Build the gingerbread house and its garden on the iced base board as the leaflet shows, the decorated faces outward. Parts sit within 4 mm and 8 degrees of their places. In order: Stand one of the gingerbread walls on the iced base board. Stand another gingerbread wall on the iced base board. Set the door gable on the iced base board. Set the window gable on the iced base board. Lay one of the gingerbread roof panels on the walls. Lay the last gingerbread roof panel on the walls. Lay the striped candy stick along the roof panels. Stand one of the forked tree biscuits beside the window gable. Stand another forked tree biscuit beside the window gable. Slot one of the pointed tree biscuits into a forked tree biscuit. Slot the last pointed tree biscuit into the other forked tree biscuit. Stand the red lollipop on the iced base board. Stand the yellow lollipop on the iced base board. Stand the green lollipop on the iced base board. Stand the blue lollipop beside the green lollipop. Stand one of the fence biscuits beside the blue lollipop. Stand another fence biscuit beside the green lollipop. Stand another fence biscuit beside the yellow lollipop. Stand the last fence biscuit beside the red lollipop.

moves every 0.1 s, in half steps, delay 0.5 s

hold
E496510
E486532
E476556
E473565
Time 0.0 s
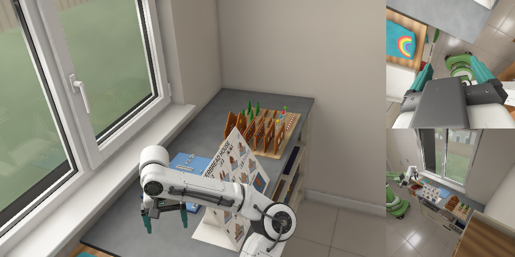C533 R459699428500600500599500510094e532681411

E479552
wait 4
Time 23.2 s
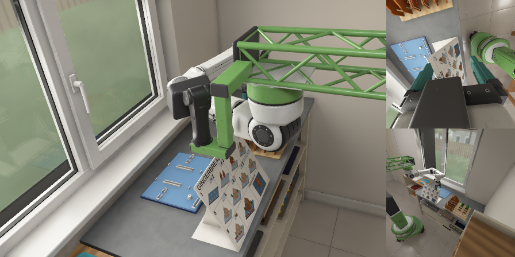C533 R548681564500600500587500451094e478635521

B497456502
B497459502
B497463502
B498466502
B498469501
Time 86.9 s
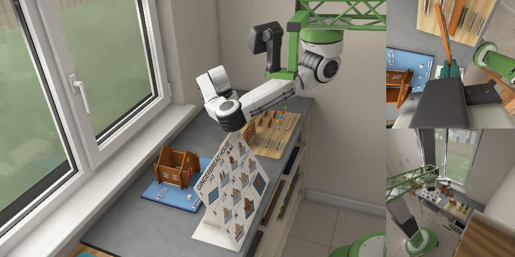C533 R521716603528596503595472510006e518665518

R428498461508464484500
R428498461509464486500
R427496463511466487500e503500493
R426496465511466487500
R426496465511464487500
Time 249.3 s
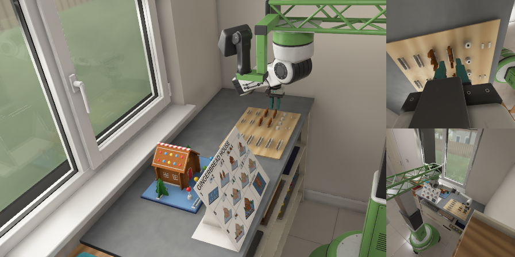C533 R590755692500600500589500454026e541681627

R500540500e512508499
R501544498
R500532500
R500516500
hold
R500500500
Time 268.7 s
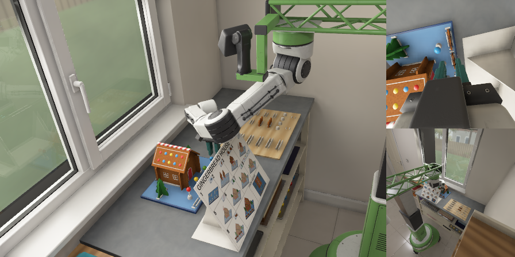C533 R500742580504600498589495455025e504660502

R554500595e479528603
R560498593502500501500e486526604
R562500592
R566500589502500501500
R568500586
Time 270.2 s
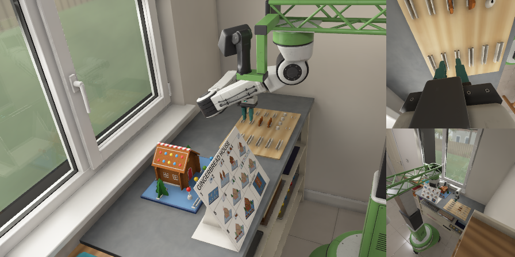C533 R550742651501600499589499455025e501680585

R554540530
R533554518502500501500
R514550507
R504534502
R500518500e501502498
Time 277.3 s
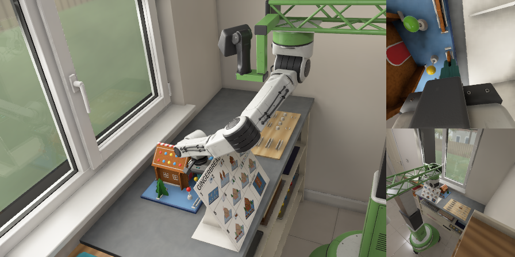C533 R484760542504600498589495454004e521659484

R500508500
R500508500
hold
hold
R502500501500500500512
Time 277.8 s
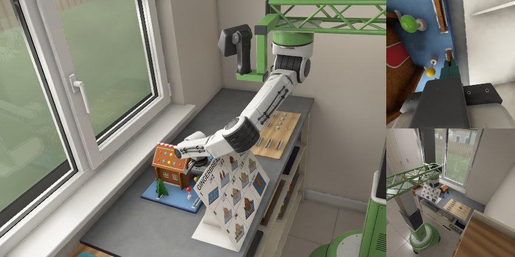C533 R484762542504600498589495454004e520660484

hold
hold
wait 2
R500500500
hold
hold
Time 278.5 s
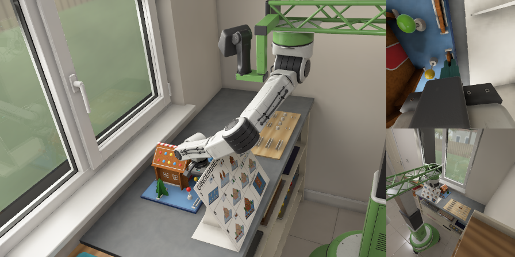C533 R484763542504600498589495454004e520661485

R500470500
R500442500500500500510
R501430503
R504438511
R514462536
R527486564497500501500
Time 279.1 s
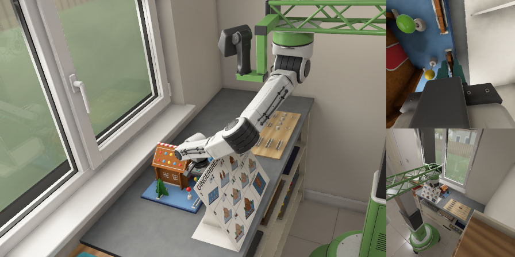C533 R484761542504600498589495454016e520660484

R536498588496500503500e452512546
R539500599496500503500e444516557
R545500601496500503500
R546500602496500503500
R547500600496500503500
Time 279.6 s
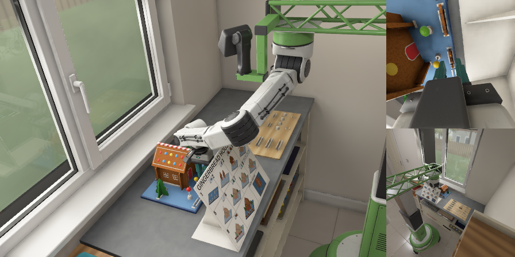C533 R487749549504600497589495455026e518654484

R550500599
R552500600496500503500
R553498598
R554500597496500503500
R554500597e471530611
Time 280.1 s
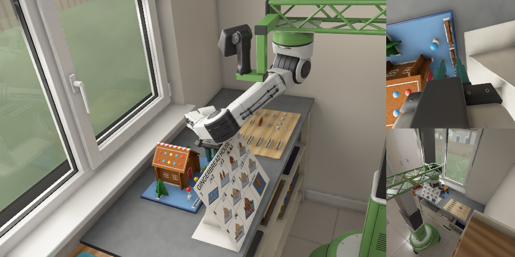C533 R497749573501600494589496455026e506658498

R555500597496502503500
R559498595
R560498593498500504500
R560500593498500504500
R562500594496500503500
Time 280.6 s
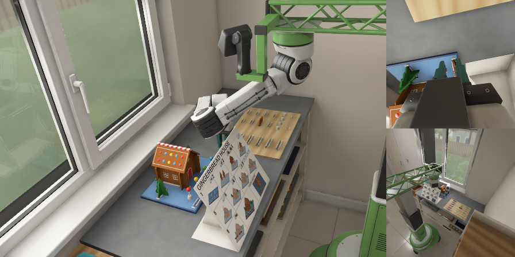C533 R513749602499600491589497455026e494670529

R562500592496500503500
R566500589498500504500e526512617
R566498589498500504500e531506615
R566498589e540506610
R568500586498500504500e549506606
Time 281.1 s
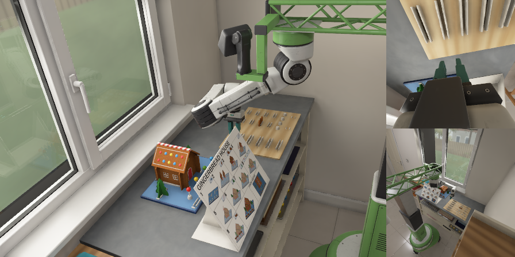C533 R527749625496599488589498454026e493677555

R570500585496500503500e556502605
R572500586e561496600
R569498582499500502500
R566500576498500504500
R550512557
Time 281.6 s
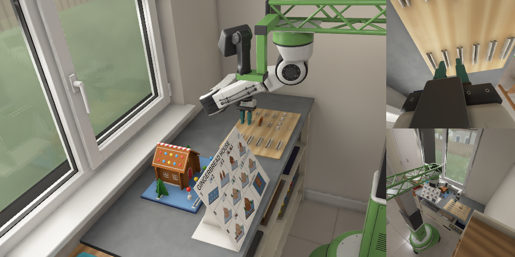C533 R544749649494599485589499455026e501680586

R532524535
R512528517
R502526505
R498516499
R500506500
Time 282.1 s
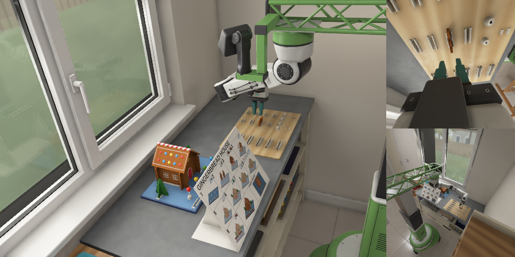C533 R564750671491598482589499455026e522680615

hold
hold
R500520500
R500540500
R501542498
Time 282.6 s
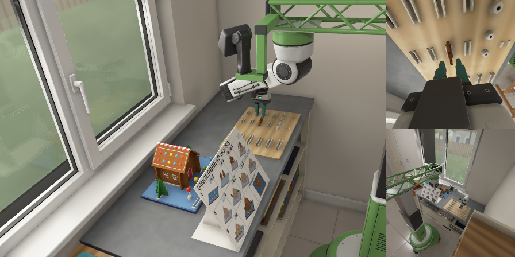C533 R566755673491598482589500455026e525682616

R500532500
R500518500
hold
hold
R500498500500502500474
hold
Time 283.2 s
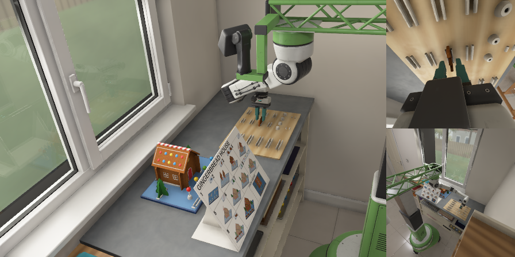C533 R566761673491598482589500455026e527685616

hold
R501500498
hold
hold
hold
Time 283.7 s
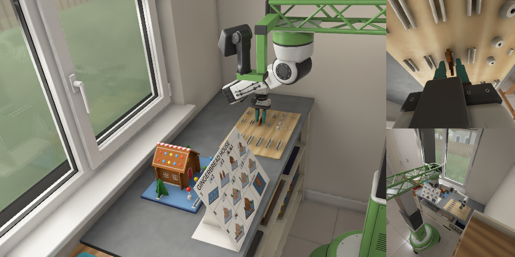C533 R566764673491598482589500454026e528685616

hold
hold
hold
R500478500e491486505
R498454499e482476505
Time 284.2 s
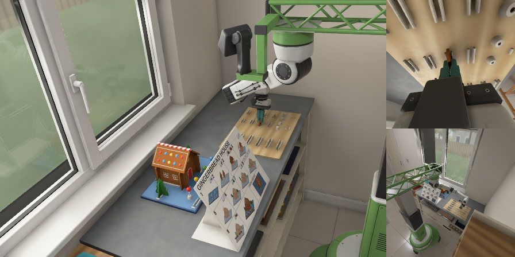C533 R566764673491598482589500454006e528685616

R488436488
R477434474
R459450452
R442474430
R434490415e432500419
R430496409e436498412
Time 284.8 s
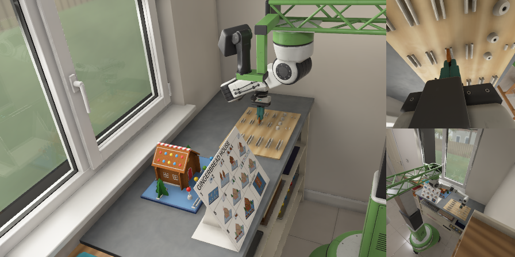C533 R565756672491598483589500454005e524682615

R429500408e442496403
R429500406e448496400
R429500406e454492396
R430500405e460488394
R432500405e465482392
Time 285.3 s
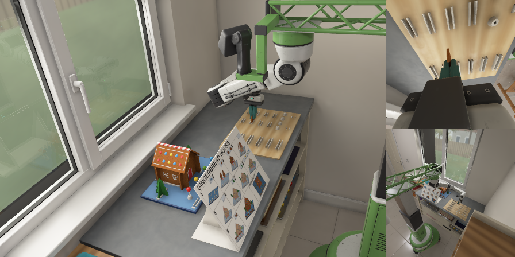C533 R550748654491598483589500454005e507680597

R435502405e472480391
R436500403e478474388
R438498402
R438498404
R438500402
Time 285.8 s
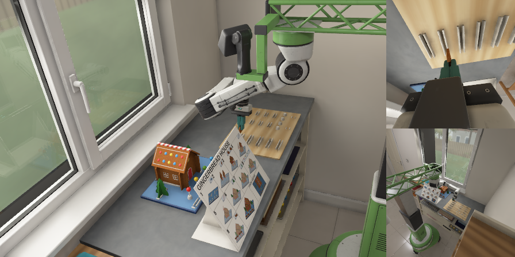C533 R533748631491598483589500454005e497679574

R441500401
R443500402e512456395
R444498400
R445498398
R445500398
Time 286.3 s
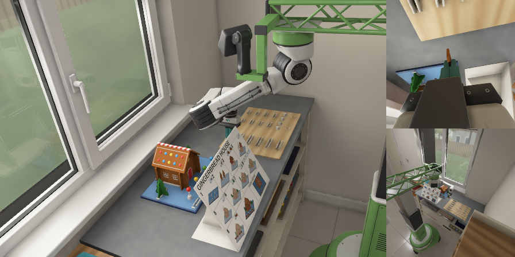C533 R516749606491598483589500454005e492672544

R446500399
R447498397
R450498396
R450500396e555476427
R450500396e563490428
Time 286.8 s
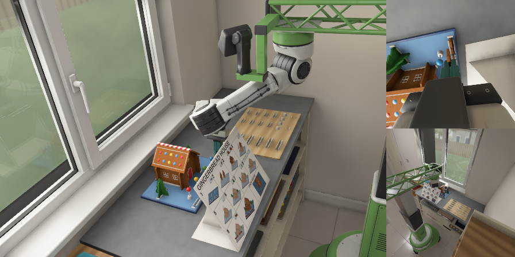C533 R500749579491598483589500454005e496661515

R453498395e570502433
R454498396e570510442
R461504401e557500454
R464512412
R474528439499500502500
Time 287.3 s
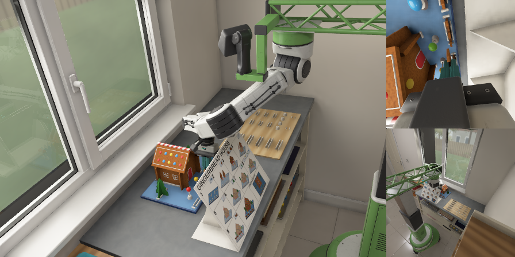C533 R486749551491598482589499454005e508651493

R487546467
R495546487
R499534497
R500518500
hold
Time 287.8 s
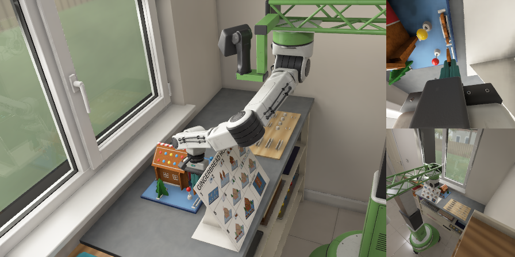C533 R475750525491598482589500454005e524652479

hold
hold
R502500501
R502504501
R502506501
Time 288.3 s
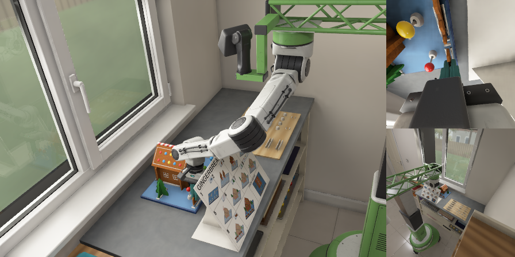C533 R474759523491598482589500454005e525657480

R500508500
R500508500
R500508500
R500508500
R500508500
R500506500
hold
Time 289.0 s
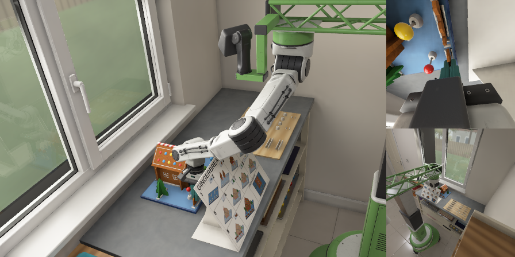C533 R474760523491598482589500454005e525658480

hold
R500500500500500500511
hold
hold
hold
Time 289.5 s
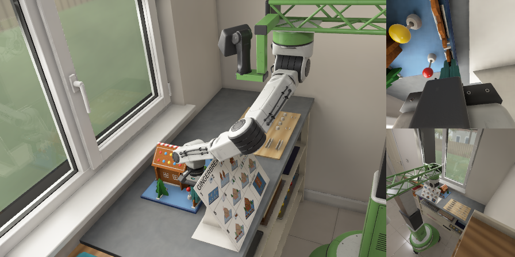C533 R474763523491598482589500454005e525660481

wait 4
R502476501
R502448501500500500540
R500422500500500500540
R500410500500500500540e503438484
R500412500500500500540e507448486
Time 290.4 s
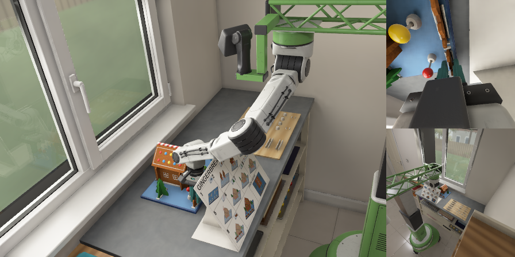C533 R474763523491598482589500454016e525660481

R500426500500500500540e518480486
R500448500501500498534e516494490
R500466500
R500484500
hold
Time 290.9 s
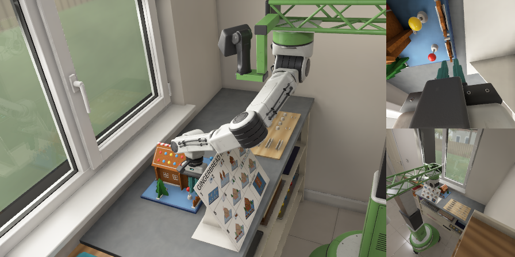C533 R474748523491598482589500454017e526650478

hold
hold
hold
hold
hold
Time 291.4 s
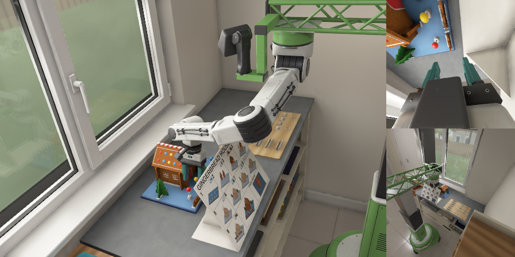C533 R474735523491598483589500454060e529645475

hold
hold
hold
hold
hold
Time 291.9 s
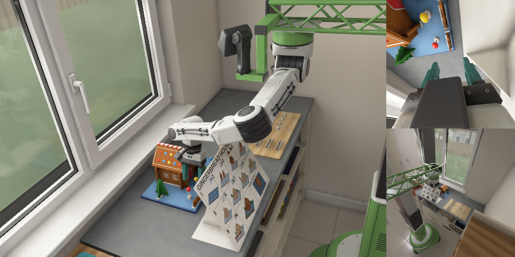C533 R474735523491598483589500454060e529646475

hold
hold
hold
hold
hold
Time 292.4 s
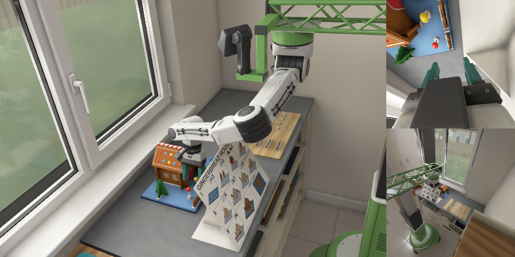C533 R474735523491598483589500454060e529646475

done
